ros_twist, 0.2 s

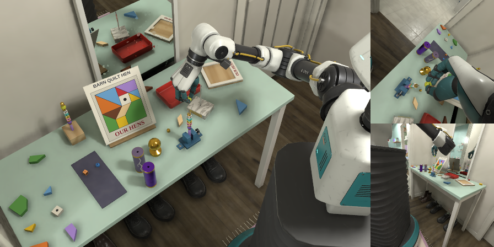R 433 -327 1057, -3 -13 -99, 65 75 -12, 5, tips 15 35 124, 24 56 125, 7 55 125, -10 43 56, -22 42 51. Base. Camera 353 547 2019, 7 -62 -78, -100 -8 -2

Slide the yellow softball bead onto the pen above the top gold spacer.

twist: {linear: {x: 0.004, y: 0.007, z: -0.084}, angular: {x: 0.08, y: 0.01, z: 0.00}}
gripper: {position: 0.000}
thumb: {thumb_x: 0.000, thumb_y: 0.000, thumb_z: 0.000}
index: {index_x: 0.000, index_y: 0.000, index_z: 0.000}
middle: {middle_x: 0.000, middle_y: 0.000, middle_z: 0.000}
ring: {ring_x: 0.000, ring_y: 0.000, ring_z: 0.000}
little: {little_x: 0.000, little_y: 0.000, little_z: 0.000}
cmd_vel: {linear: {x: 0.000, y: 0.000}, angular: {z: 0.00}}
